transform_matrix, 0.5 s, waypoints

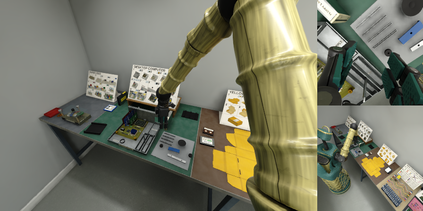R 706 -144 171, 1 0 -100, -100 2 -1, 55. Base. Head -10 35. Camera 137 -16 726, 81 -14 -57, -17 -98 0
matrix: -0.018 -1.000 0.007 0.706 -1.000 0.018 0.003 -0.144 -0.003 -0.007 -1.000 0.171; gripper: 0.055
base: 0.000 0.000 0.000
head: -0.175 0.612

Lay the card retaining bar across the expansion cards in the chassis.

matrix: -0.590 -0.807 -0.001 0.531 -0.807 0.590 -0.002 -0.202 0.002 -0.001 -1.000 0.095
head: -0.172 0.611
